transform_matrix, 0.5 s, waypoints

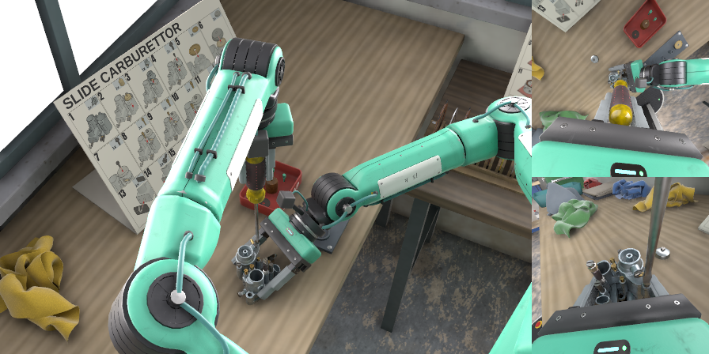R 561 -60 20, 27 84 -47, 95 -31 0, 75. L 579 -102 254, -4 4 -100, -69 -72 0, 31. Base. Camera 139 433 1053, 40 -51 -76, -79 -61 -1
right matrix: 0.147 0.951 0.273 0.561 0.447 -0.311 0.839 -0.060 0.882 -0.001 -0.471 0.020; gripper: 0.075
left matrix: 0.719 -0.694 -0.039 0.579 -0.693 -0.720 0.038 -0.102 -0.055 -0.001 -0.999 0.254; gripper: 0.031
base: 0.000 0.000 0.000

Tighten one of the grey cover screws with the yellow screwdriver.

right matrix: 0.137 0.951 0.278 0.561 0.453 -0.310 0.836 -0.060 0.881 0.011 -0.473 0.019; gripper: 0.065
left matrix: -0.251 -0.968 0.013 0.580 -0.966 0.251 0.054 -0.102 -0.055 0.001 -0.998 0.254; gripper: 0.000
